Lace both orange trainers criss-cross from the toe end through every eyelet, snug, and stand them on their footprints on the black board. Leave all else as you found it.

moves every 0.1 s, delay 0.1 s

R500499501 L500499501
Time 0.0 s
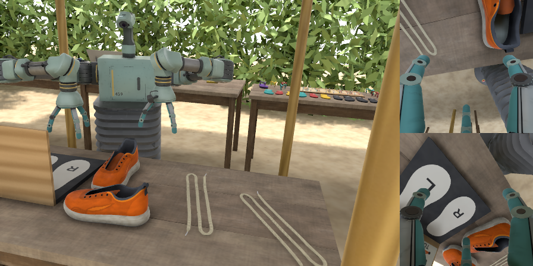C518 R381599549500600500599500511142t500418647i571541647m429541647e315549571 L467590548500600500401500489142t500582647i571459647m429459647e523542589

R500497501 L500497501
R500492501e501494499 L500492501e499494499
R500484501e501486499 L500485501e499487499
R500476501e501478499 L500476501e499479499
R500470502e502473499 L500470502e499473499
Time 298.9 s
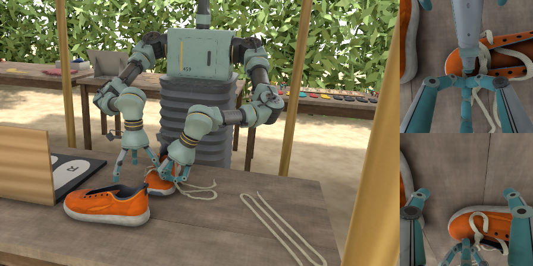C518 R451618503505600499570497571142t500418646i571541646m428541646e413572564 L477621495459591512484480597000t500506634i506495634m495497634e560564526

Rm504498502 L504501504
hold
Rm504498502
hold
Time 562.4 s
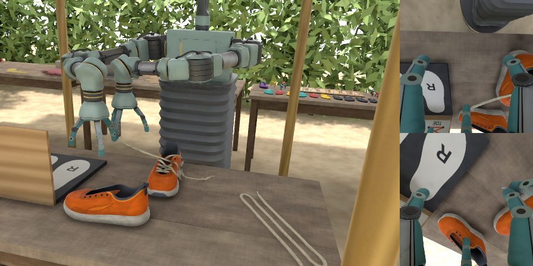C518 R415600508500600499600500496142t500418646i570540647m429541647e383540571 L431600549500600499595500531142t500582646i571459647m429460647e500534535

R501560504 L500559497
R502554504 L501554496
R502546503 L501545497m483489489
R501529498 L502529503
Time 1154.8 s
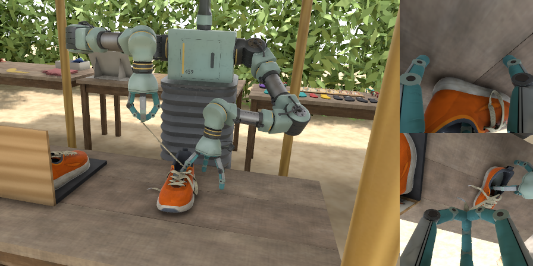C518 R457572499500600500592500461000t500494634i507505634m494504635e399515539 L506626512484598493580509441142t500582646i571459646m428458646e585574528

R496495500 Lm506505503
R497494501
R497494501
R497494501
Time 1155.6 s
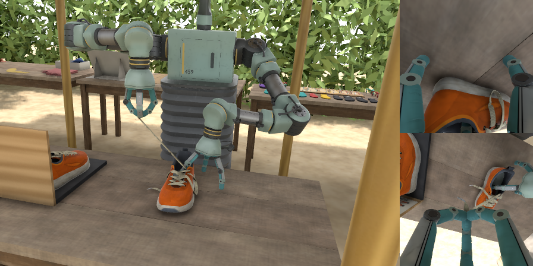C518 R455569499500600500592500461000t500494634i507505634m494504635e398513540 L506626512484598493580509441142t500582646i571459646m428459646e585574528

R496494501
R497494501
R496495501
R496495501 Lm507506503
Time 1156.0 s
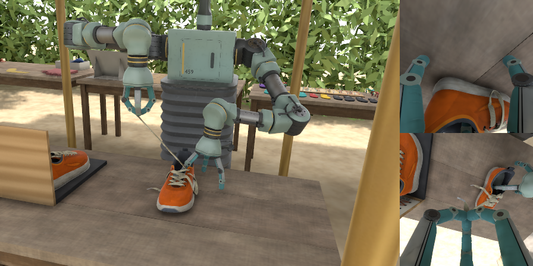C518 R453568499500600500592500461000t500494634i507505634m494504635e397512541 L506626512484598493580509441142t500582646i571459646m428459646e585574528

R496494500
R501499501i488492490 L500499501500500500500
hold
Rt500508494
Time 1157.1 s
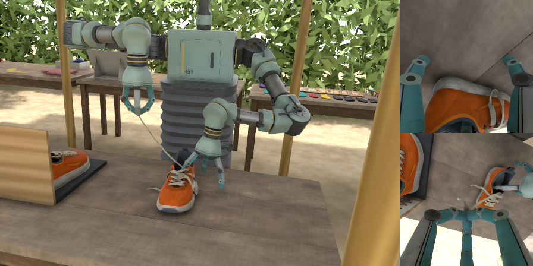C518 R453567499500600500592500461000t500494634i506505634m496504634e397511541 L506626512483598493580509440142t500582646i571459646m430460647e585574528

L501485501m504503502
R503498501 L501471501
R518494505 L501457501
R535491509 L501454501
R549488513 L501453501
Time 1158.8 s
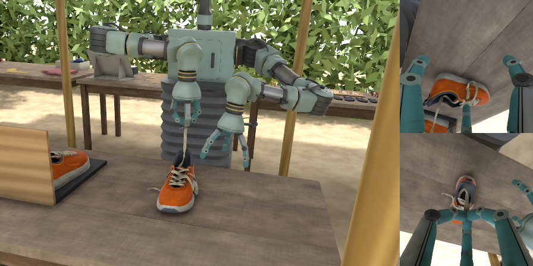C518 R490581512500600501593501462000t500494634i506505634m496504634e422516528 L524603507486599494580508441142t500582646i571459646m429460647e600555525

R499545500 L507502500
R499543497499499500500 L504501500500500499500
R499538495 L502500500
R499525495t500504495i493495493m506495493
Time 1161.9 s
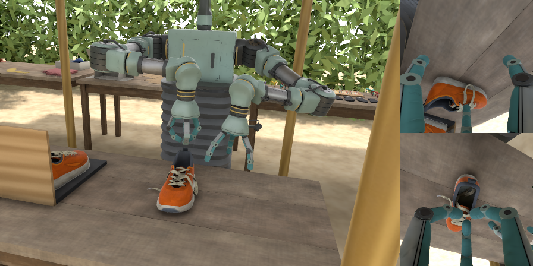C518 R489594510500600500593500464016t500484633i514508633m486508633e422527527 L528605506487599494580507441142t500582646i571459646m429460647e603556527

R494484499500496500500t500501500i499500500m501499500 L481496502
R489470496500492500500 L461494503499500501500
R482460493500489500500 L441491504e448502473
R478462492500488499500 L436493505e443503474
R473472490500489500500 L449505504
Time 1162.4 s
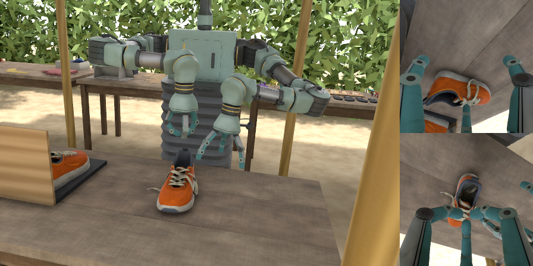C518 R487587509499600500596500470015t500485633i513508633m487508633e419522528 L518604507486599494580508441142t500582646i571459646m429460647e594555522

R471485488500489500500 L469519504
R472502488500490500500 L488523502
R476516489500490500500 L497519502
R481526492500490500500 L500512501
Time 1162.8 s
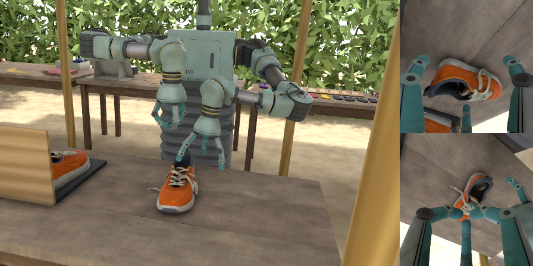C518 R477580505500600500599500483014t500485633i513508633m487507633e412520531 L504608508486599494580508441142t500582646i571459646m429460647e582560519

R484529493500491500500 L500510501
R486530495500491500500 L500509501
R488529496500492500500 L500508502
R491528497499492500500 L503504506
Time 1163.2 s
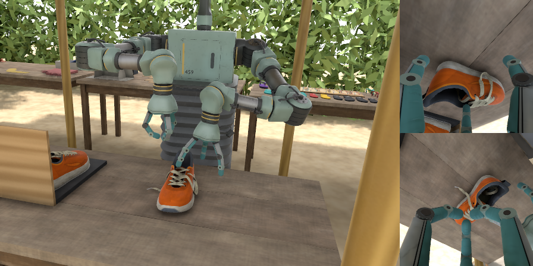C518 R471590502500600500600500494014t500485633i513508633m487507633e408529533 L504612508486599494580508441142t500582646i571459646m429460647e582563520

R492527498499492500500 L506500509
R493525498499493500500 L508496512
R493524498500493501500 L508495512
R494522498500494500500 L506495507
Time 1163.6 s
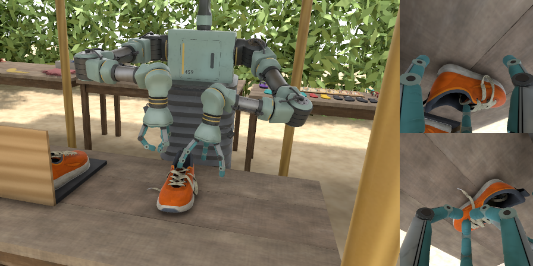C518 R468599501500600500600500504014t500485633i513508633m487507633e406537535 L506613510486599494580508441142t500582646i571459646m429459647e583564521

R495522499500494500500 L503498501
R495520499500494500500 L501506498
R495519499500495500500 L499514499e498515507
R496517499500495500500 L499519501
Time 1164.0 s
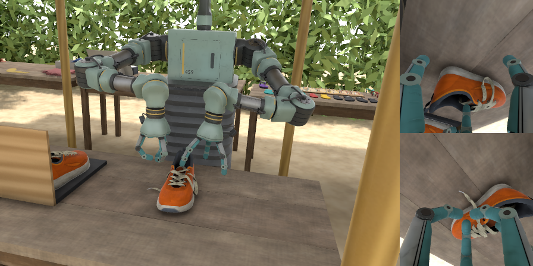C518 R466607500500600500599500511014t500485633i513508633m487507633e406543536 L507613511486599494580508441142t500582646i571459646m429459647e585563521

R496516499499496500500e501518505 L500521501
R497515500499495500500 L500521501
R497513500499496500500 L500520501
R497512500500496500500 L500516501499499500500
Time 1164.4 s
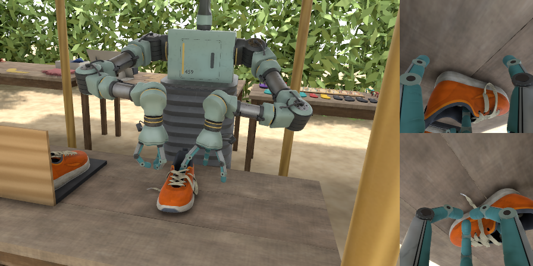C518 R465613499500600500599500517014t500485633i513508633m487507633e406549538 L507620511486599494580508441142t500582646i571459646m429459647e584569525

R497511499500497500500 L500511501m499500500
R498510500500497500500 L500506501
R499508500 L500503501500500500500
R499507500500498500500
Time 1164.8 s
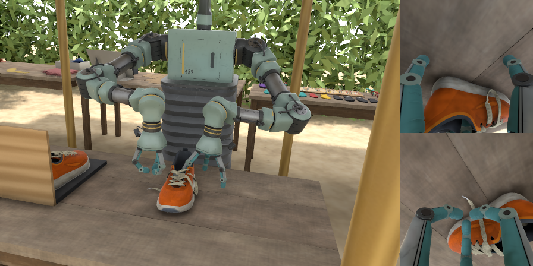C518 R464618499500600500598500521014t500485633i513508633m487507633e406552539 L507625511486599493581508441142t500582646i571459646m429459647e584572527

R499506500500498500500 L500501501
R499505501 L500502501
R499504501
R499503501500499500500 L500502501
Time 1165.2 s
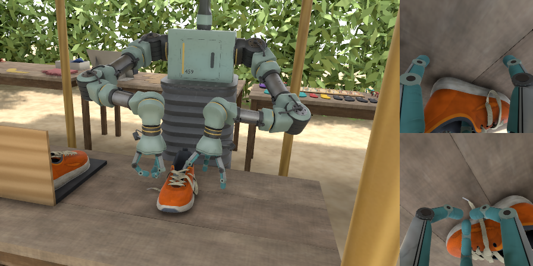C518 R463620499500600500597500523014t500485633i513508633m487507633e407554539 L507625511485599493580508441142t500582646i571459646m429459647e585573527

L500502501
L500503500m500501500
R500500500
hold
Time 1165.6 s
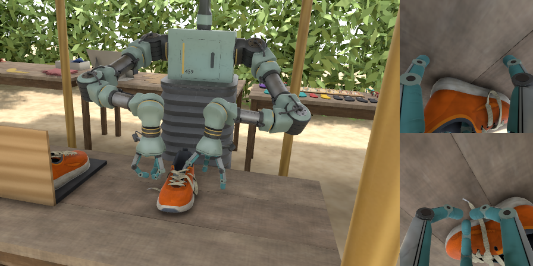C518 R463622499500600500597500524014t500485633i513508633m487507633e407554540 L507626511485599493580508441142t500582646i571459646m428459646e585573528

L500502501
hold
Lm501502501
hold
R500502502499499498500
R501517503499498488500
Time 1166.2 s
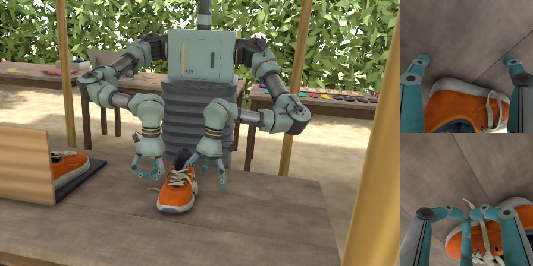C518 R463622498500600500597500524014t500485633i513508633m487507633e407555540 L507626511484598492580508441142t500582646i571459646m428458646e585574528

R502532504498498479500
R500533504498498480500
R499523502
R500512501 Lm502502502
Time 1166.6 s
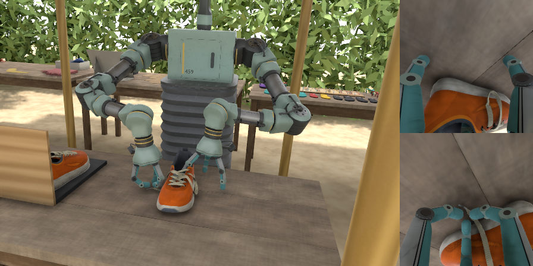C518 R464631499519598499595482526014t500485633i513508633m487507633e402564547 L507626511484598492580508441142t500582646i571459646m428459646e585574528

R501508501
R501505500
hold
Lm502502501
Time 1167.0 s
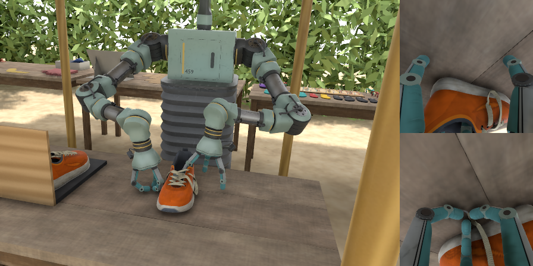C518 R464634499520598498594481527014t500486632i513508633m487507633e402567549 L507626511484598492580508441142t500582646i571459646m428459647e585574528

hold
Lm502502501
Rt500503501i497498500m504498500
Ri496497500m505497500
Rt500504501i496497500
Rt500504501i496497500m505497500
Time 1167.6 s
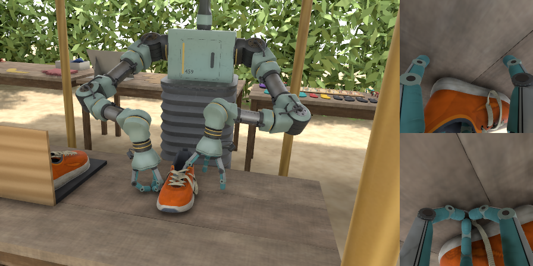C518 R464634499520598498594481527008t500489632i511507633m490506633e402567549 L507626511484598492580508441142t500582646i571459646m429459647e585574528

Rt500504501i495497500m505497500
Rt500504501m505497500
Rt500505500i495497499m505497499
Rt500505500i494497499m506496499
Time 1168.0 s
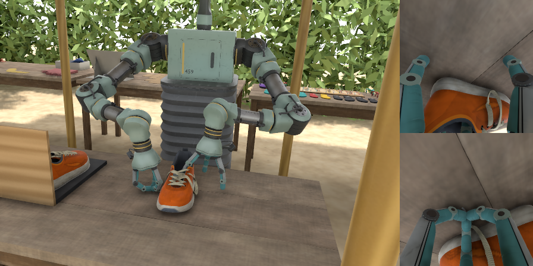C518 R464634499520598498594481527000t500493633i507504634m494504634e402567549 L507626511484598492580508441142t500582646i571459646m429459647e585574528

Rt500501499i498499498m504498498
Rt500504497i494496496m506496495
Rt500507495i491495493m509494492
hold
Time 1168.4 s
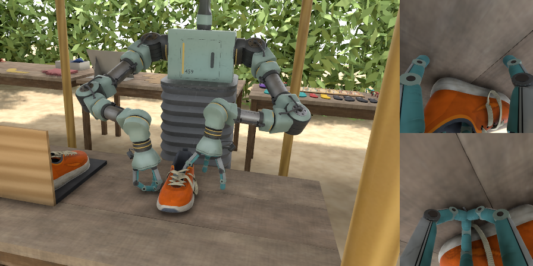C518 R464634499521598498594481527000t500494634i507504635m495503635e402567549 L507626511484598492580508441142t500582646i571459646m429459647e585574528

R500500501
hold
hold
Lm503502501
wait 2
R500492501
R498486502500500501500
R486485503500500506500
R472489505501500511500
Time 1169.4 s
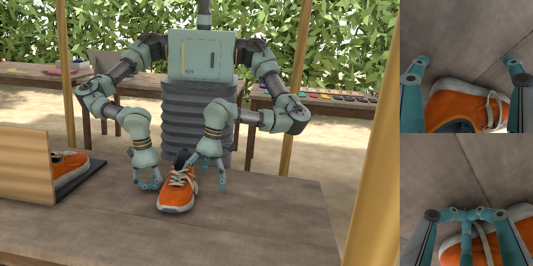C518 R464631499520598498595481527000t500494634i507504635m495503635e401566549 L507626511484598492580508441142t500582646i571459646m429459646e585574528

R462494507501500516500 Lm503503502
R460496507501500516500m509495493
R472500506501500512500t500503497i495497495m505497494 Lm503503502
R484503503t500496498i501500497m498501496
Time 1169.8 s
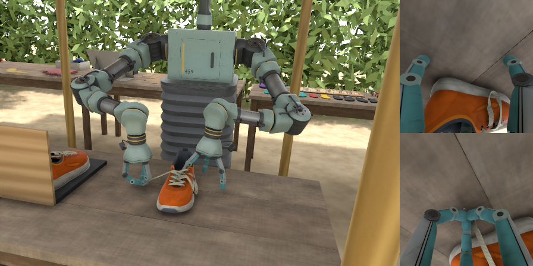C518 R452630502504600499596497527000t500494634i507504635m495504635e398561548 L507626511484598492580508441142t500582646i571459646m429459646e585574528

R496504502t500491500i506503498m493504498
R500499501t500491500i507503499m492504499
R501481501i505503500m495503500
R501464501t500498499
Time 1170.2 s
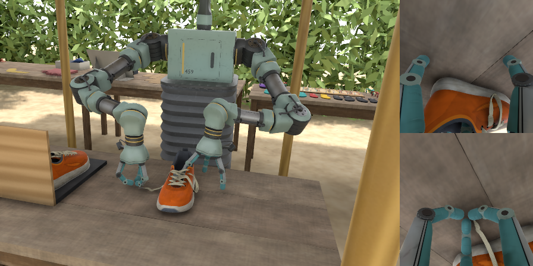C518 R449630502500600500596500526012t500485633i512507632m488507633e397560548 L507626511484598492580508441142t500582646i571459646m429459646e585574528

R500464500 Lm503503502
hold
hold
hold
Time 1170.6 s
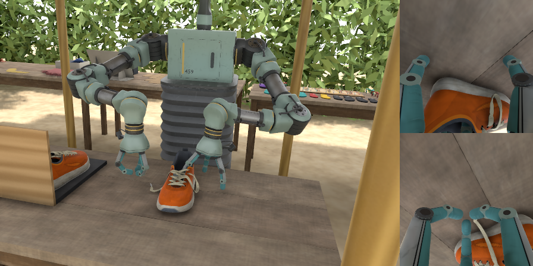C518 R449621502500600500596500527014t500485632i513508633m487507632e395554547 L507626511484598492580508441142t500582646i571459646m429459647e585574528

hold
hold
hold
R501499500
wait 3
R514499495500515500500
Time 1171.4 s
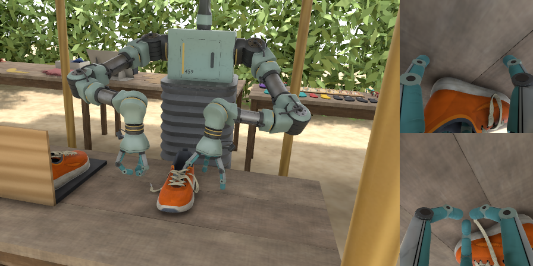C518 R449621502500600500596500526014t500485632i513508633m487507632e396554547 L507626511484598492580508441142t500582646i571459646m429459647e585574528

R528500490500529500500
R540501485500541500500
R541502485500542501500
R529501489500530501500
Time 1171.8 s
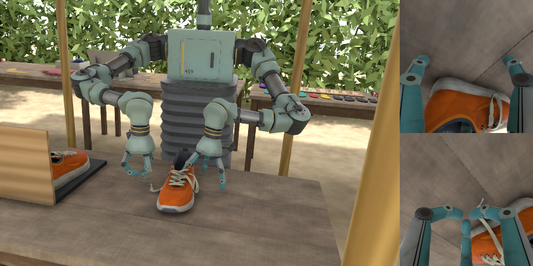C518 R456621499500600500600500501014t500485632i513508633m487507632e402553542 L507626511484598492580508441142t500582646i571459646m429459647e585574528

R515500495500516500500
R504499500
hold
hold
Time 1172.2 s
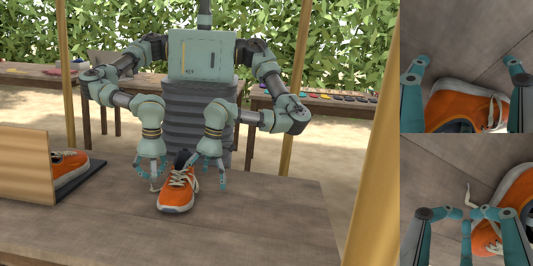C518 R464622496500600500597500474014t500485632i513508633m487507632e408552538 L507626511484598492580508441142t500582646i571459646m429459647e585574528

R499508502500509497500
R498517504500519494500 Lm503502501
R496525505501526492500
R496525506500526492500
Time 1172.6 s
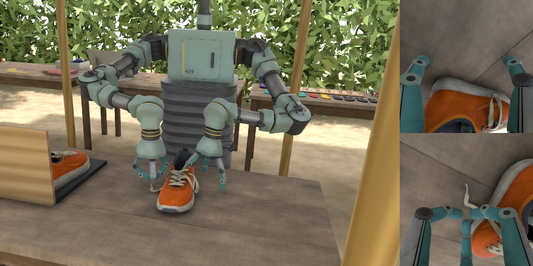C518 R464624496503600500594498467014t500485632i513508633m487507632e407554539 L507626511484598492580508441142t500582646i571459646m429459647e585574528

R497521504500519494500
R498515503
R500510501
R501507501
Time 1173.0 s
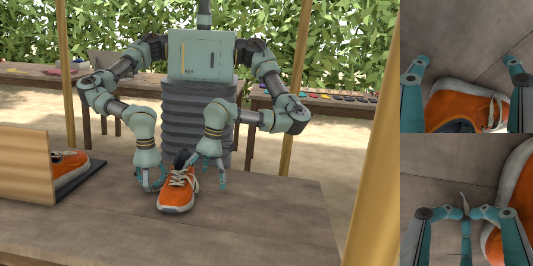C518 R463632498510599499583491445014t500485632i513508633m487507632e404560543 L507626511484598492580508441142t500582646i571459646m429459646e585574528

R501504501
Lm503503502
R500500501
hold
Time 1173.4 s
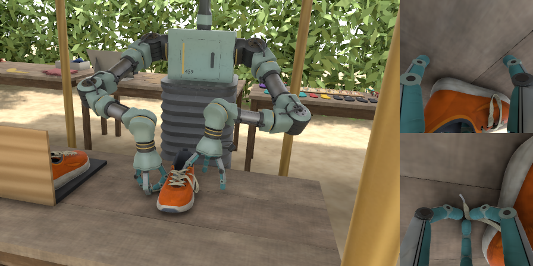C518 R463634498510599499583491444014t500485632i513508633m487507632e405561544 L507626511484598492580508441142t500582646i571459646m429459646e585574528

Rt500500501
Rt500504501i496498500m503498500
Rt500505501m504498500
Ri496497500m504498500
Rt500504500i496497500m504497500
Rt500505500i496497500m504497500 Lm504503502
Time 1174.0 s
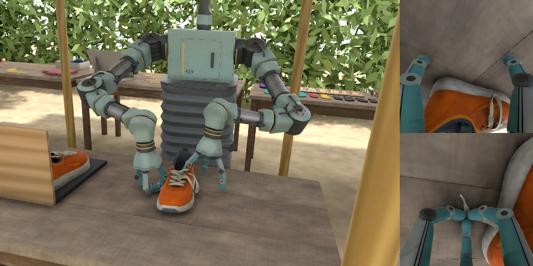C518 R463634498510599499583491444006t500489633i510506633m490506633e405561544 L507626511484598492580508441142t500582646i571459646m429459646e585574528

Ri495498500m504497500
Rt500505500i495497500m505497500
R500500501t500505500i495497499m505497499
Rt500502499i497499498m503499498
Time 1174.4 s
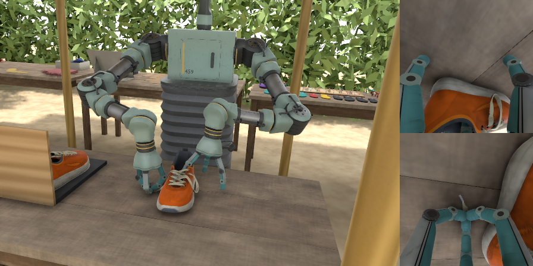C518 R463634498510599499583491444000t500493634i507504634m493504634e405561544 L507626511484598492580508441142t500582646i571459646m429459646e585574528

Rt500505496i493496495m506497495
Rt500507495i491495493m509495493
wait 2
R491493502500499501500t500506496
R484485502500498501500
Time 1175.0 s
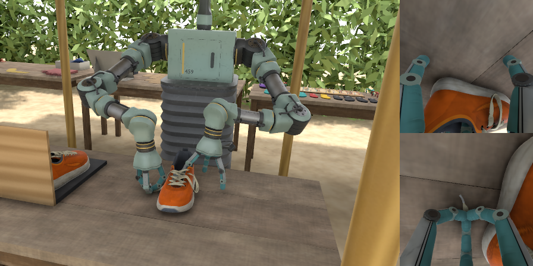C518 R463634498510599499583491444000t500494634i507504634m493504634e405561544 L507626511484598492580508441142t500582646i571459646m429459646e585574528

R481473500500496502500
R486463497500496502500
R496452493500496502500
R504442489500496503500
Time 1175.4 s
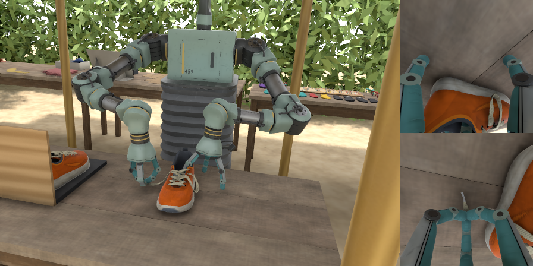C518 R457625497508600499585492448000t500494634i507504635m493504634e401556544 L507626511484598492580508441142t500582646i571459646m429459647e585574528

R511436486500496503500
R513433485500496503500
R511433485501496502500
R506433486501496502500
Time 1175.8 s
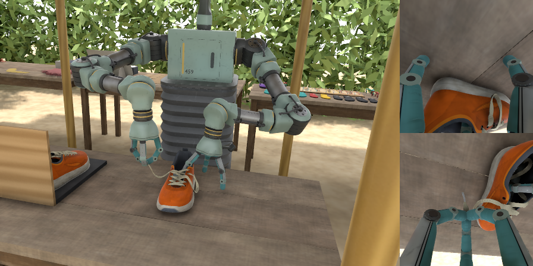C518 R460604492505600499587495452000t500494634i507504635m493504634e402543538 L507626511484598492580508441142t500582646i571459646m429459647e585574528

R495435489501496502500
R483437492500496502500
R473438494500497502500
R468438494500496502500
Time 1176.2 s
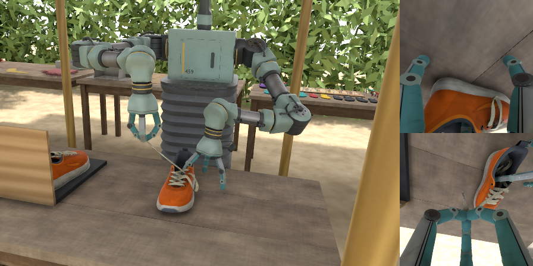C518 R458583489503600500590497456000t500494634i507504635m493504634e404527535 L507626511484598492580508441142t500582646i571459646m429459646e585574528

R467438495500496502500
R468442495500496502500
R477459497
R488478499
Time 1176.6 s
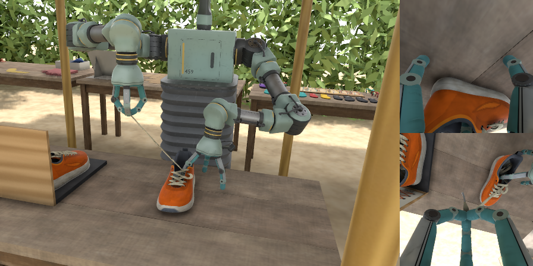C518 R447563487501600500592499460000t500494634i507504635m493504634e400513539 L507626511484598492580508441142t500582646i571459646m429459647e585574528

hold
hold
hold
hold
hold
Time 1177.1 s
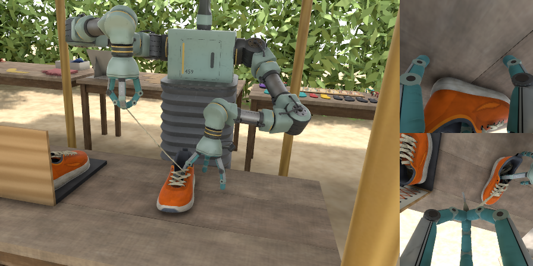C518 R445560486500600500592500460000t500494634i507504635m493504634e399509540 L507626511484598492580508441142t500582646i571459646m429459647e585574528

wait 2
R500498501t500508494i489493491m511494491
R499497500t500509493i488493490m512493490
R497495500
R497495500
R496495500
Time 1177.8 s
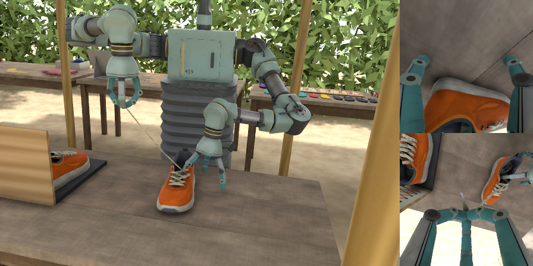C518 R445559486500600500592500460000t500494634i507504634m494504634e399509540 L507626511484598492580508441142t500582646i571459646m429459647e585574528

R497495500i487493490e502503498
R496495500
R497495501
R497495501
